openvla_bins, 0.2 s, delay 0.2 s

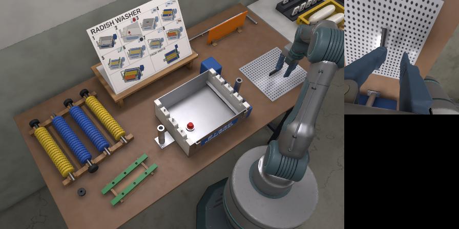R 546 -196 1412, 0 52 85, 57 70 -43, 36. Base. Camera 1172, 0 -52 -86

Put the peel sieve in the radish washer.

121 114 135 128 129 128 102 128 128 128
